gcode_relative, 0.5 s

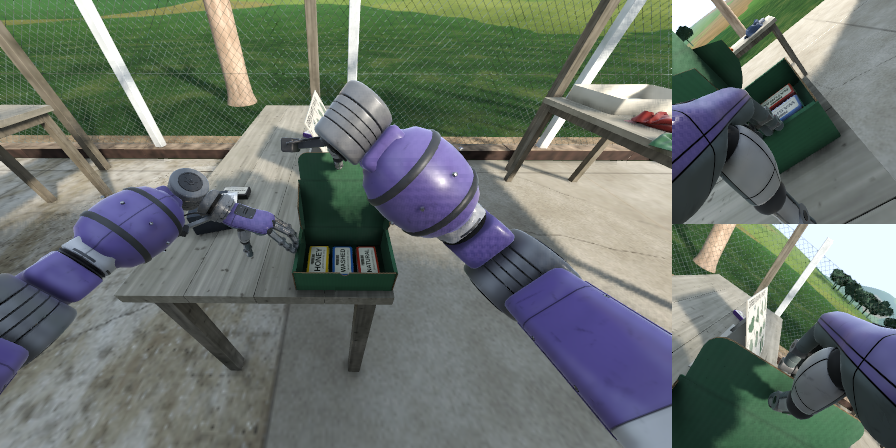R 626 -7 1062, 42 0 -91, 91 -1 42, 10, tips 15 35 125, 21 60 126, 4 60 125, -12 60 122. L 542 162 859, 0 -20 -98, 2 98 -20, 96, tips 15 12 123, 21 -105 125, 4 -107 125, -12 -106 122. Base. Head 0 43. Camera 177 0 1290, 73 0 -68, 0 -100 0

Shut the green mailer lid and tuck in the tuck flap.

T1 G91 G1 X0.0 Y0.0 Z0.0 A0.0 B0.0 C0.0 S0.0
T1 M100 (thumb) 0.1 6.7 -1.1
T1 M100 (index) 0.0 -7.0 0.2
T1 M100 (middle) 0.0 -6.1 0.1
T1 M100 (ring) -0.1 -3.1 -0.2
T2 G91 G1 X0.0 Y0.0 Z0.0 A0.0 B0.0 C0.0 S87.9
T2 M100 (middle) -0.1 1.3 0.0
